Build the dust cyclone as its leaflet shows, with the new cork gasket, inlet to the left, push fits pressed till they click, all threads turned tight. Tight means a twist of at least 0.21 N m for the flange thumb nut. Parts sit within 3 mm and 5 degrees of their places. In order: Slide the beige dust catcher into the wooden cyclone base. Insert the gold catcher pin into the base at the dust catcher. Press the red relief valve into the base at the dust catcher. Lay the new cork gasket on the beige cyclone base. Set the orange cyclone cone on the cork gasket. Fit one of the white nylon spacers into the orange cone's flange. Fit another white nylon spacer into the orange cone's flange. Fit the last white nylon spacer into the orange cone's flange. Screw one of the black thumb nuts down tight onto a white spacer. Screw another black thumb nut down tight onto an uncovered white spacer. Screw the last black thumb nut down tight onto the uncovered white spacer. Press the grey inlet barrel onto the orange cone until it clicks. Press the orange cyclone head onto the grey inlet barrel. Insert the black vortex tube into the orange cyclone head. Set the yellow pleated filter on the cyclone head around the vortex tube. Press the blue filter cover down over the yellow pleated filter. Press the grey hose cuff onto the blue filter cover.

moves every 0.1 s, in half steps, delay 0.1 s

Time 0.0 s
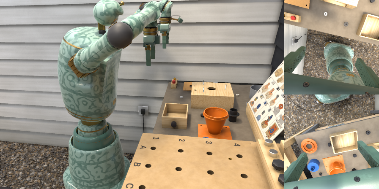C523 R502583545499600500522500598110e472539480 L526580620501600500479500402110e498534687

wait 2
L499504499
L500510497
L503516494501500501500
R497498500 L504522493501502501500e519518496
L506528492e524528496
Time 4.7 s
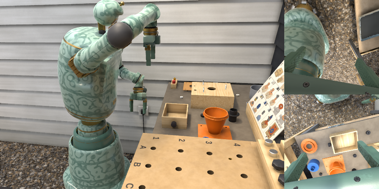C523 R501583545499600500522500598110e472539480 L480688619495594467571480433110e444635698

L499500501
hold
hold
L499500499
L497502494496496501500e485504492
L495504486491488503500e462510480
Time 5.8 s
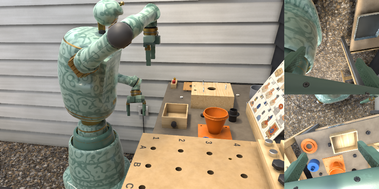C523 R501583545499600500522500598110e472538480 L476693615501590456587477455110e425638689

L450550558505444509500e361456414
L428554584514446512500e367438408
L405552603522448515500e381424406
L388542611528454518500e401418409
L378530609531462518500e422418417
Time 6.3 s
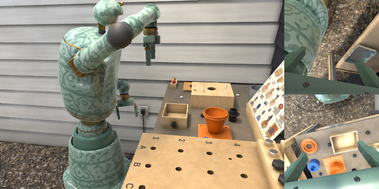C523 R501583545499600500522500598110e472539480 L455707637510595470600491504110e386621663

L384516595529472516500e443428425
L403506575524480513500e462444439
L435500548517486509500
L468498522508494506500
L490500507
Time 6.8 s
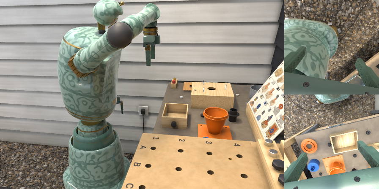C523 R501583545499600500522500598110e472538480 L434709654504599488598499520110e377609651

hold
hold
hold
R497502500501502501500
R492512497508506506500
R482526495518514513500e485524467
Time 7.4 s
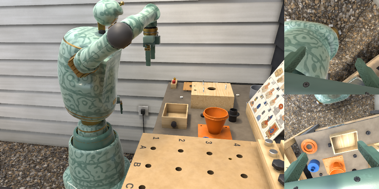C523 R501584545498600502524498597110e472540479 L434709654503599488598500520110e377609651

R468540492530526524500e470536448
R455544496541538532500e458554432
R443544504551550543500e444568423
R437536512558562553500e429578421
R439520519559570560500e416578425
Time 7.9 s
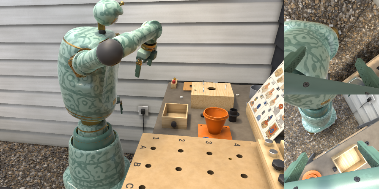C523 R490595545479589539556478580110e463550466 L434709654503599488598500520110e377609651

R448502524559574565500e406572438
R464490520555572567500e404566450
R480482514549566564500e408556463
R491482508541556555500
R500484503530542543500
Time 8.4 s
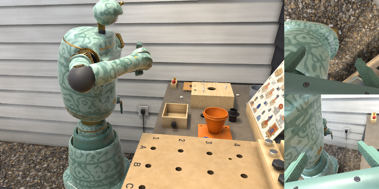C523 R480594550485540590599503515110e436570451 L434709654503599488598500520110e377609651

R501490499518526527500
hold
hold
R499500501500500500500
hold
hold
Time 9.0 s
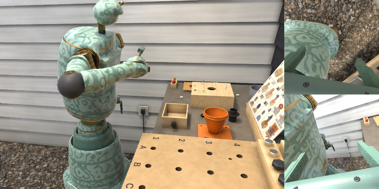C523 R480592550492532594599514504110e431573450 L434709654503599488598500520110e377609651

R501498501
R507494504503502500500
R515488510508506500500
R522482515511510500500
R531476518514514500500
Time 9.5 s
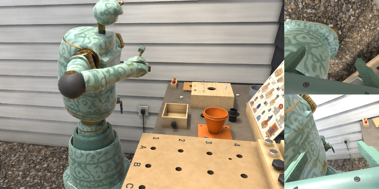C523 R482591551494528596599514502110e433573450 L434709654503599488598500520110e377609651

R540472520517518501500
R550470521520524501500
R559468519521528505500
R569466518522532506500e527500505
R577472512522538509500e524500505
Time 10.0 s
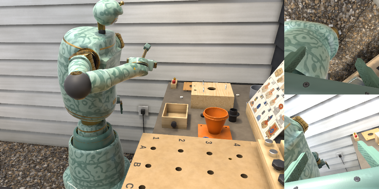C523 R494584556511514598598516487110e437574450 L434709654503599488598500520110e377609651

R588480506519542515500
R591490500516546517500
R595506493513548523500
R594522486510550529500
R587542481503550533500e536518510
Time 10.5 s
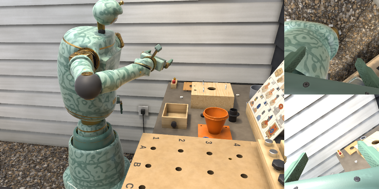C523 R517581557546503589583534456110e445576453 L434709654503599488598500520110e377609651

R577562477496550537500e539524515
R562584472489546544500e536526515
R542596472483542546500e535524517
R519610474477536549500e536526518
R499614476472530551500e536528521
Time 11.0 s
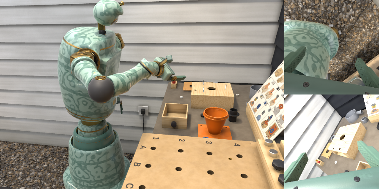C523 R535601550574533559537553424110e457583457 L434709654503599488598500520110e377609651

R478614477467522553500e535530522
R458608479464514553500e533530524
R443600480462506553500e530530521
R433586481462498550500e529528525
R427574484462490547500e528526523
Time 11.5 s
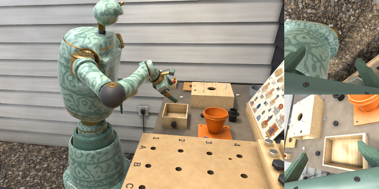C523 R528628544558574534505539408110e463589462 L434709654503599488598500520110e377609651

R427558484465484541500e525528526
R428546485468482539500e521528522
R434534485472478535500e518526522
R442524486475476529500e516524520
R451518489479476525500e515522519
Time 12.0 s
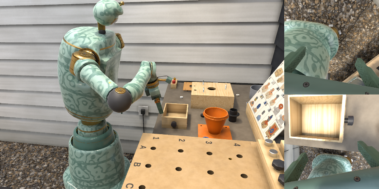C523 R509642541522596514509512401110e469597467 L434709654503599488598500520110e377609651

R459512492482478522500e514518517
R468508492485480517500e509514516
R475506494490482512500e507512513
R482504495493488510500e505508509
R489500497496492507500e505504506
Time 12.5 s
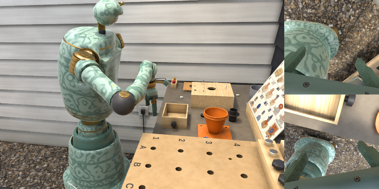C523 R499645538503600502527501404110e471602471 L434709654503599488598500520110e377609651

R496500498497496503500e503502503
hold
hold
hold
R499494501 L500496500
R499484501e500472497 L500488500e496492498
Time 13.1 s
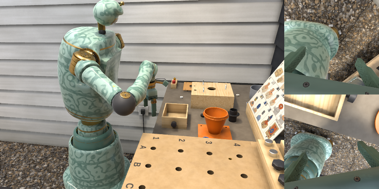C523 R497646538500600500531500405110e472602472 L434709654503599488598500520110e377609651

R499472501e494448497 L500474500e493482498
R499460499e489434500 L501462501500500497500e492474500
R497450500e489430500 L500452500e489466500
R499442501e492428500 L500446500e486464500
R500446500e491434503 L501448499e489466500
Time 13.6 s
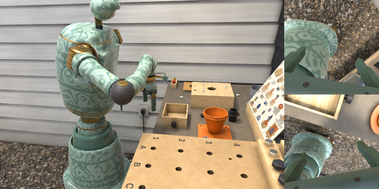C523 R497637538500600500531500405110e470589471 L434701654504599488598498520110e375603651

R500454500e489444502 L500456500e492470500
R500460500e489450502 L500460500e493472501
R499460501e490450504 L500458500e493472501
R500458500e490450504 L500458500e493470501
R500458500e490450504 L499458501e493470501
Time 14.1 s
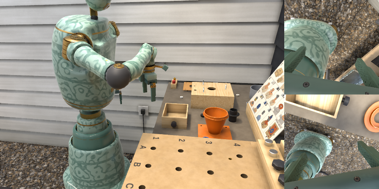C523 R497624538500600500531500405110e467570472 L434687654504599488598498520110e371593651

R499460501e490452504 L499460501e494472500
R500460500e490452504 L500460500e494472500
R500460500e490452504 L500460500e494472500
R500462500e490454504 L499460499e496470501
R500462500e491452505 L499460499501500501500e496470501
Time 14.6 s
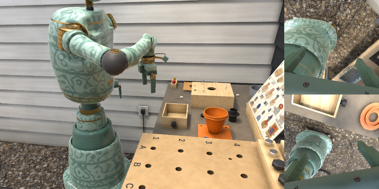C523 R497614538500600500531500405110e465560473 L434678654504599488598498520110e370586651

R500468500e491456505 L497468500e499474501
R500478500e493468504 L499478501e500480500
R500492500e496484501
hold
hold
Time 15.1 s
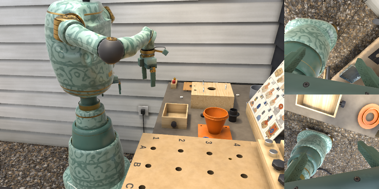C523 R497607538500600500531500405110e463551474 L434671654503599489598499520110e370580651

hold
hold
B500500501
B503501507
B507504517
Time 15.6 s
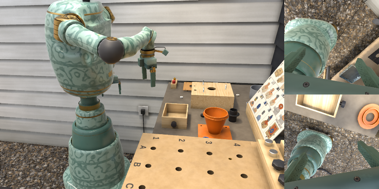C523 R497607538500600500531500405110e465551475 L434671654503599489598499520110e370580651

B511507528
B514509539
B518511550
B521513559
B524515566
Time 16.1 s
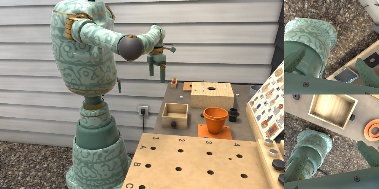C523 R510607551500600500542500409110e484551484 L433671659505599489595499531110e370580648

B527517571
B528518576
B529519580
B529519580
B529519579
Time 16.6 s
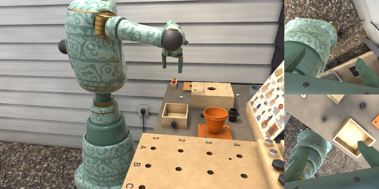C523 R533607587500600500565500424110e526551515 L430671670507599491583499555110e371580643

B528518575
B526516570
B523515564
B521513557
B518511547
